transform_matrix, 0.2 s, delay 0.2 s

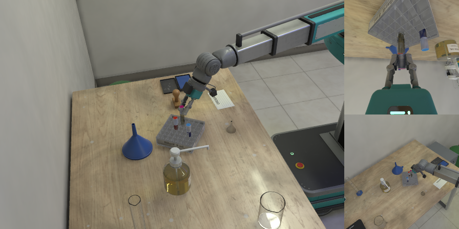R 898 268 116, 54 17 -82, -32 95 -1, 16. Camera 1092 1304 958, -11 -77 -63, -98 20 -6
matrix: -0.777 -0.317 0.544 0.898 -0.265 0.949 0.174 0.268 -0.571 -0.009 -0.821 0.116; gripper: 0.016

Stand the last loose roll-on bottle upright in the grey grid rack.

matrix: -0.777 -0.317 0.544 0.898 -0.265 0.948 0.174 0.268 -0.571 -0.009 -0.821 0.112; gripper: 0.000
